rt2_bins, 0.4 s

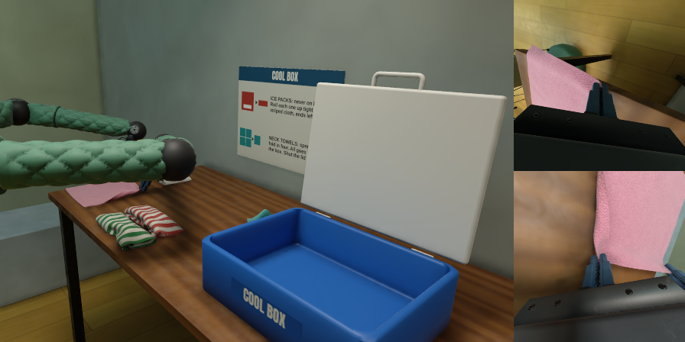R 777 -24 23, -23 41 -88, -31 83 47, 4. L 811 207 26, -43 6 -90, 89 -13 -43, 3. Camera -76 -1317 525, 74 61 -27, 64 -77 3

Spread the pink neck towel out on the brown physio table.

0 127 129 130 131 127 124 241 128 128 128 128 128 128 250
